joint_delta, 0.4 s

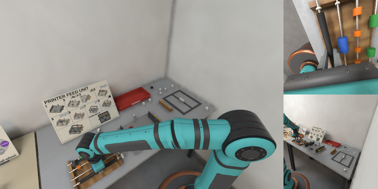R joints -30 -3 117 0 66 136, 527 264 51, 0 -1 -100, 96 -27 0, 17. Camera 143 375 793, 51 -61 -61, -78 -63 -1

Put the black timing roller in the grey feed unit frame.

R611452501500547389483
